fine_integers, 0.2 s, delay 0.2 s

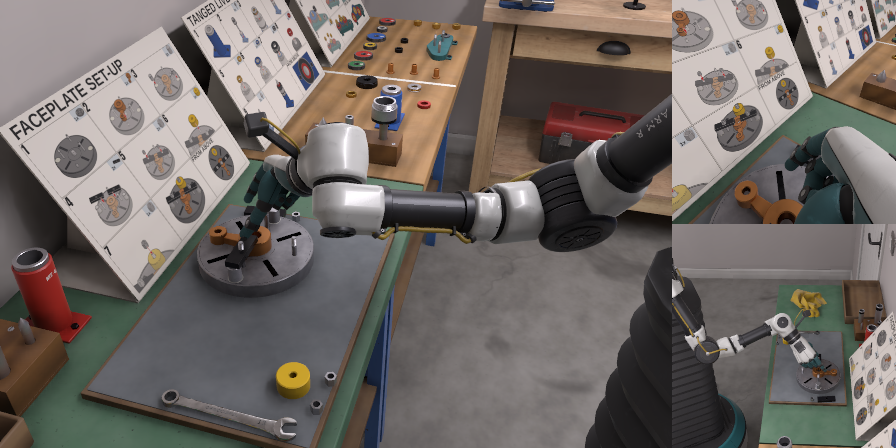R 504 -504 105, 58 -7 -81, -12 -99 0, 53, tips 15 0 124, 15 93 125, 6 44 74, -10 40 65, -21 39 59. Base. Camera 520 268 633, -15 -80 -58, -98 19 0
50387,-50412,10493,29546,-1872,9462,5308,1512,40,12439,1478,9314,12525,604,4382,7380,-985,3977,6546,-2107,3898,5931,0,0,0

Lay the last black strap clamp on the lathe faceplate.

49377,-54005,10843,30834,4996,7579,5296,1567,44,12439,1531,9372,12527,606,4383,7390,-989,3985,6567,-2096,3958,5853,-5,-6,1
